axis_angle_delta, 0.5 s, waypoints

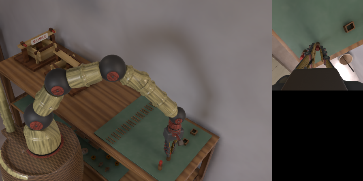R 479 -456 882, 0 0 -100, 87 -50 0, 16. Base. Camera -433 -887 2161, 60 45 -66, 63 -77 5

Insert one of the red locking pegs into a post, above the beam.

position: 0.0 0.2 3.2; rotation: 0.71 0.70 -0.05 0.1; gripper: 0.9
base: 0.0 0.0 0.0
